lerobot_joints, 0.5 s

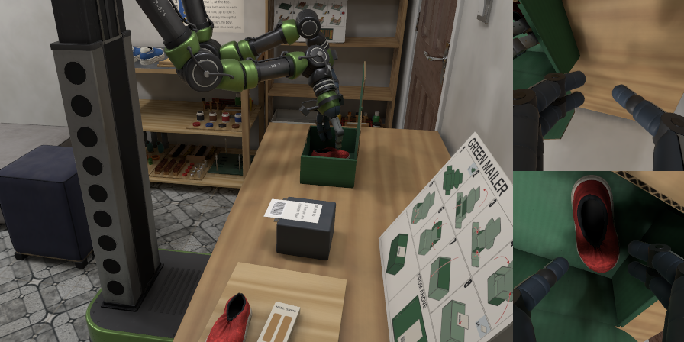R joints -36 23 71 -41 -90 -80, 575 44 867, 15 9 -98, -48 88 0, 59, tips 0 -39 145, 12 37 147, -12 37 146. L joints 6 4 109 -14 -85 -102, 572 235 956, 34 -40 -85, 28 91 -31, 27, tips 0 23 146, 12 -21 146, -12 -21 147. Torso joints 695. Base. Camera 581 -1217 1378, -17 88 -44, 98 18 -1
{"right_j1.pos": -35.9, "right_j2.pos": 22.8, "right_j3.pos": 70.6, "right_j4.pos": -40.8, "right_j5.pos": -89.6, "right_j6.pos": -80.1, "right_grip.pos": 47, "right_thumb_x.pos": 0.0, "right_thumb_y.pos": -39.0, "right_thumb_z.pos": 145.2, "right_index_x.pos": 11.5, "right_index_y.pos": 36.9, "right_index_z.pos": 146.6, "right_middle_x.pos": -11.5, "right_middle_y.pos": 36.9, "right_middle_z.pos": 146.5, "left_j1.pos": 5.6, "left_j2.pos": 4.4, "left_j3.pos": 109.4, "left_j4.pos": -13.6, "left_j5.pos": -84.9, "left_j6.pos": -101.7, "left_grip.pos": 21, "left_thumb_x.pos": 0.0, "left_thumb_y.pos": 22.6, "left_thumb_z.pos": 145.6, "left_index_x.pos": 11.5, "left_index_y.pos": -21.1, "left_index_z.pos": 146.4, "left_middle_x.pos": -11.5, "left_middle_y.pos": -21.4, "left_middle_z.pos": 146.5, "t1.pos": 694.6, "forward.pos": 0.0, "left.pos": 0.0, "turn_left.pos": 0.0}

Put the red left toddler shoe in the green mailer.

{"right_j1.pos": -35.8, "right_j2.pos": 22.9, "right_j3.pos": 76.5, "right_j4.pos": -40.9, "right_j5.pos": -94.2, "right_j6.pos": -84.1, "right_grip.pos": 47, "right_thumb_x.pos": 0.0, "right_thumb_y.pos": -38.7, "right_thumb_z.pos": 145.2, "right_index_x.pos": 11.5, "right_index_y.pos": 37.0, "right_index_z.pos": 146.6, "right_middle_x.pos": -11.5, "right_middle_y.pos": 37.0, "right_middle_z.pos": 146.5, "left_j1.pos": 5.5, "left_j2.pos": 4.4, "left_j3.pos": 109.4, "left_j4.pos": -13.6, "left_j5.pos": -84.9, "left_j6.pos": -101.7, "left_grip.pos": 21, "left_thumb_x.pos": 0.0, "left_thumb_y.pos": 22.8, "left_thumb_z.pos": 145.7, "left_index_x.pos": 11.5, "left_index_y.pos": -21.9, "left_index_z.pos": 146.6, "left_middle_x.pos": -11.5, "left_middle_y.pos": -21.7, "left_middle_z.pos": 146.6, "t1.pos": 694.6, "forward.pos": 0.1, "left.pos": 0.0, "turn_left.pos": 0.0}
